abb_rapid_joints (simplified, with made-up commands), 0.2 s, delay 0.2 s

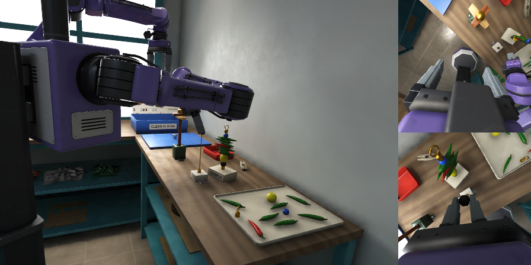R joints 80 39 102 109 -61 -140 -8, 504 -171 215, 23 -30 -93, -80 -60 0, 25. L joints 153 3 31 72 17 -103 61, 523 92 444, 0 0 -100, 0 -100 0, 94. Torso joints 767. Base. Camera -279 -709 426, 80 56 -23, 58 -81 6
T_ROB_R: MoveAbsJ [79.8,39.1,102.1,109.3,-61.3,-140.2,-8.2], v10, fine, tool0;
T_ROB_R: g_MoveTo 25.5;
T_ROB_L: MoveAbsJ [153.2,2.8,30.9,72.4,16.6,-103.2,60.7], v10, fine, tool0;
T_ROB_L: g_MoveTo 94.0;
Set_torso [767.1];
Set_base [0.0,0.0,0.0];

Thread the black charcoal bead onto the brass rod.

T_ROB_R: MoveAbsJ [72.7,38.9,102.9,109.0,-70.5,-136.3,-11.4], v150, fine, tool0;
T_ROB_R: g_MoveTo 19.6;
T_ROB_L: MoveAbsJ [153.0,2.7,30.9,72.1,16.7,-103.4,60.7], v10, fine, tool0;
